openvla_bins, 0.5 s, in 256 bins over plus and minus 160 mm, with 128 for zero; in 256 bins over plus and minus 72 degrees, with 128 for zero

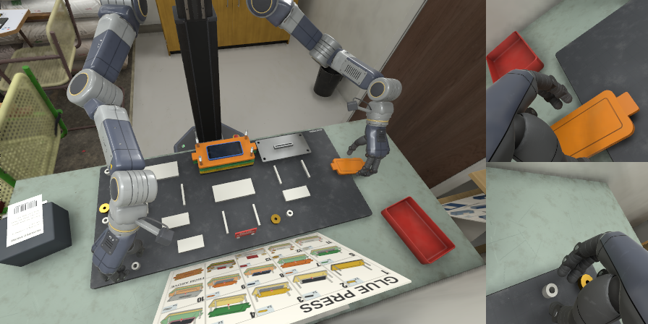R -272 243 542, -5 54 84, -58 67 -46, 31, tips 15 24 124, 23 70 125, 6 70 126, -10 41 66, -21 39 60. L 380 1 752, -19 57 80, -18 -82 54, 70, tips 15 -4 124, 23 -89 126, 6 -89 125, -10 -40 66, -21 -39 60. Base. Camera 654, 5 -53 -84

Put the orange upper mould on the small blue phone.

128 128 128 128 128 128 81 128 128 128 128 128 128 128 128 128 128 128 128 128 128 128 125 137 140 127 127 130 185 128 128 128 128 128 128 128 128 128 128 128 128 128 128 128 128 128 128
